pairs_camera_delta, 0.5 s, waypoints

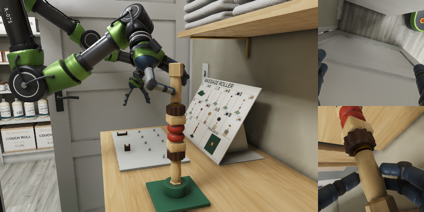R 50 -39 562, 67 74 -9, 56 -41 72, 25, tips 0 -22 130, 12 19 131, -12 19 131. L -132 -23 1352, 1 98 22, -89 11 -45, 126, tips 0 75 145, 12 -74 147, -12 -74 147. Base. Camera 378, -1 -98 -22

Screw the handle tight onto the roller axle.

R: position x=-3 y=-1 z=+8 rotation rx=-0.3 ry=-60.4 rz=-13.4 grip=+4 thumb thumb_x=+0 thumb_y=-2 thumb_z=+0 index index_x=+0 index_y=+3 index_z=+0 middle middle_x=+0 middle_y=+3 middle_z=+0 | L: position x=-1 y=-1 z=+0 | base forward=+0 left=+0 turn_left=+0.0
